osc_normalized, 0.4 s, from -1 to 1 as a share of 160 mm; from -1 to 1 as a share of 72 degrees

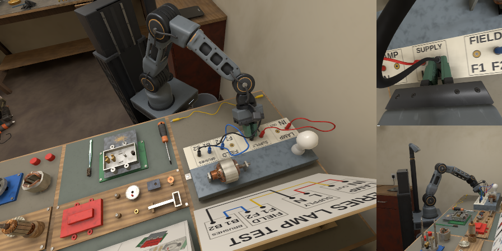R 594 -2 72, 52 -33 -79, -55 -83 -2, 12. Base. Camera 677 -396 643, -42 40 -82, 76 65 -8

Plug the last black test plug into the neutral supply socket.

[0.000, 0.000, 0.000, 0.000, 0.000, 0.000, 0.41, 0.000, 0.000, 0.000]
